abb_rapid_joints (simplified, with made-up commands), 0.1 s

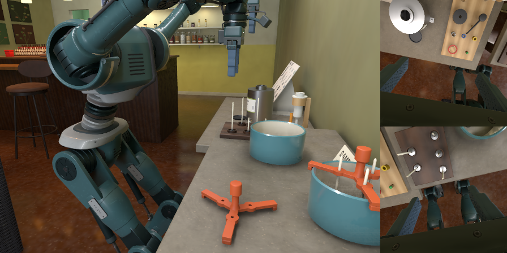R joints 119 19 -98 92 -63 91 -109, 427 -33 1066, 0 0 -100, 0 -100 0, 78. L joints -28 137 40 72 128 -104 14, 456 376 1193, 0 0 -100, 0 -100 0, 110. Torso joints 341. Base. Camera 513 -830 1148, -25 92 -31, 96 26 -1
T_ROB_R: MoveAbsJ [118.9,18.8,-98.0,91.5,-62.6,91.2,-109.0], v10, fine, tool0;
T_ROB_R: g_MoveTo 78.0;
T_ROB_L: MoveAbsJ [-27.5,136.8,40.4,72.1,128.3,-103.7,14.3], v10, fine, tool0;
T_ROB_L: g_MoveTo 110.0;
Set_torso [341.4];
Set_base [0.0,0.0,0.0];

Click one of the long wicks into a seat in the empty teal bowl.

T_ROB_R: MoveAbsJ [115.5,19.2,-101.2,94.1,-65.9,86.0,-108.3], v300, fine, tool0;
T_ROB_R: g_MoveTo 42.5;
T_ROB_L: MoveAbsJ [-27.5,136.7,40.4,72.2,128.3,-103.7,14.3], v10, fine, tool0;
Set_base [-0.3,-0.1,0.0];
